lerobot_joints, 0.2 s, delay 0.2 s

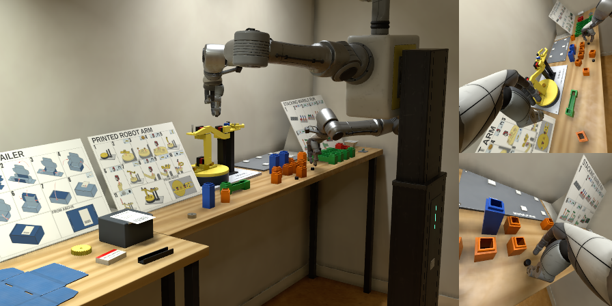R joints 8 46 -51 126 -2 -99 101, 455 -298 39, 0 0 -100, 74 -68 0, 15, tips 15 29 134, 17 73 135, 7 47 80, -11 44 71. L joints 48 92 -48 131 91 -47 5, 532 315 322, 0 0 -100, -67 74 0, 20, tips 16 -32 134, 25 -68 135, 7 -69 135, -11 -44 71. Torso joints 815. Base. Camera -759 2057 604, 57 -80 -20, -82 -58 0
{"right_j1.pos": 8.4, "right_j2.pos": 46.0, "right_j3.pos": -51.1, "right_j4.pos": 125.6, "right_j5.pos": -2.3, "right_j6.pos": -99.1, "right_j7.pos": 100.9, "right_grip.pos": 15, "right_thumb_x.pos": 15.0, "right_thumb_y.pos": 28.6, "right_thumb_z.pos": 134.0, "right_index_x.pos": 16.7, "right_index_y.pos": 73.2, "right_index_z.pos": 135.3, "right_middle_x.pos": 7.0, "right_middle_y.pos": 46.9, "right_middle_z.pos": 79.8, "right_ring_x.pos": -10.7, "right_ring_y.pos": 43.6, "right_ring_z.pos": 71.0, "left_j1.pos": 48.4, "left_j2.pos": 92.5, "left_j3.pos": -47.9, "left_j4.pos": 131.1, "left_j5.pos": 91.3, "left_j6.pos": -47.2, "left_j7.pos": 5.0, "left_grip.pos": 19, "left_thumb_x.pos": 15.6, "left_thumb_y.pos": -32.3, "left_thumb_z.pos": 134.1, "left_index_x.pos": 25.4, "left_index_y.pos": -68.2, "left_index_z.pos": 135.2, "left_middle_x.pos": 6.8, "left_middle_y.pos": -68.7, "left_middle_z.pos": 135.4, "left_ring_x.pos": -11.2, "left_ring_y.pos": -43.6, "left_ring_z.pos": 71.1, "t1.pos": 814.8, "forward.pos": 0.0, "left.pos": 0.0, "turn_left.pos": 0.0}

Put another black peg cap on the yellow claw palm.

{"right_j1.pos": 8.5, "right_j2.pos": 45.7, "right_j3.pos": -51.2, "right_j4.pos": 125.5, "right_j5.pos": -2.4, "right_j6.pos": -99.3, "right_j7.pos": 100.8, "right_grip.pos": 15, "right_thumb_x.pos": 15.3, "right_thumb_y.pos": 28.4, "right_thumb_z.pos": 134.0, "right_index_x.pos": 16.5, "right_index_y.pos": 73.3, "right_index_z.pos": 135.3, "right_middle_x.pos": 6.9, "right_middle_y.pos": 47.0, "right_middle_z.pos": 79.5, "right_ring_x.pos": -10.7, "right_ring_y.pos": 43.8, "right_ring_z.pos": 71.0, "left_j1.pos": 48.4, "left_j2.pos": 92.5, "left_j3.pos": -47.9, "left_j4.pos": 131.1, "left_j5.pos": 91.3, "left_j6.pos": -47.2, "left_j7.pos": 5.0, "left_grip.pos": 19, "left_thumb_x.pos": 15.4, "left_thumb_y.pos": -31.6, "left_thumb_z.pos": 134.1, "left_index_x.pos": 25.4, "left_index_y.pos": -68.2, "left_index_z.pos": 135.2, "left_middle_x.pos": 6.8, "left_middle_y.pos": -68.8, "left_middle_z.pos": 135.4, "left_ring_x.pos": -11.1, "left_ring_y.pos": -43.5, "left_ring_z.pos": 70.6, "t1.pos": 814.8, "forward.pos": 0.0, "left.pos": 0.0, "turn_left.pos": 0.0}
